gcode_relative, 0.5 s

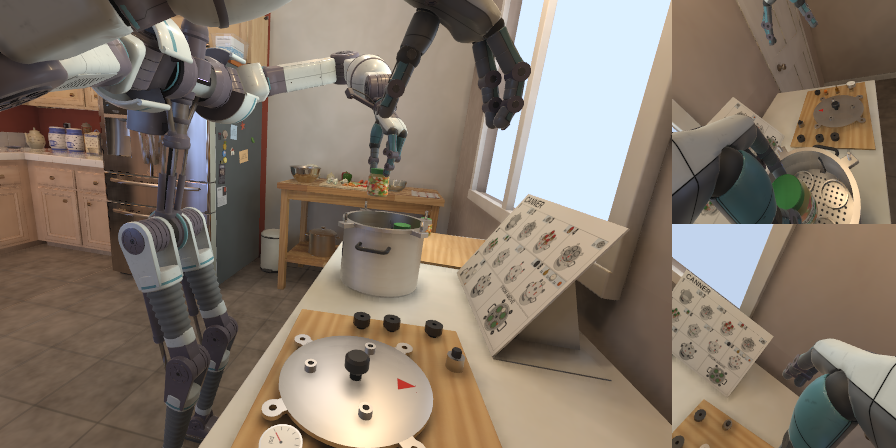R 688 -437 1269, -1 0 -100, 99 12 -1, 119, tips 21 -14 152, 34 129 154, 9 130 155. L 592 -12 1163, -10 -7 -99, -63 78 1, 25, tips 21 -26 153, 22 -87 155, 8 -56 79. Base. Camera 646 -895 1213, -18 96 -24, 98 20 8

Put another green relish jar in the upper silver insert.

T2 G91 G1 X-16.8 Y-73.4 Z-28.6 A0.1 B-0.1 C-1.1 S10.2
